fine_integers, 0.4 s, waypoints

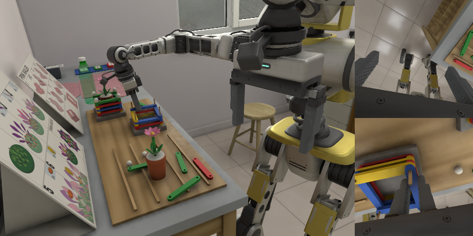R 333 -502 969, -18 8 -98, -37 -93 0, 14. L 447 140 1152, 0 0 -100, 0 -100 0, 110. Base. Camera 770 339 1355, -54 -72 -43, -78 62 -7
33291,-50150,96903,-30303,5816,3044,1446,44663,13974,115243,31415,7,-1,11000,0,0,0

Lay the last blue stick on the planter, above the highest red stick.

33295,-50149,96914,-30298,5819,3050,2946,44667,13972,115244,31415,7,-1,11000,-14,-1,2
